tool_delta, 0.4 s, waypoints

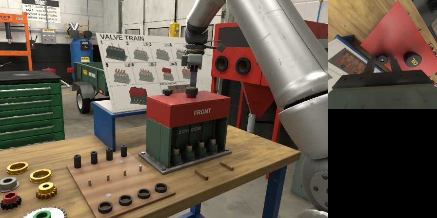R 109 149 860, 0 100 0, -11 0 -99, 40. Base. Camera 366, 1 26 97, 100 -4 0

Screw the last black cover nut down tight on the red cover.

R507508451500500500512 B500500500
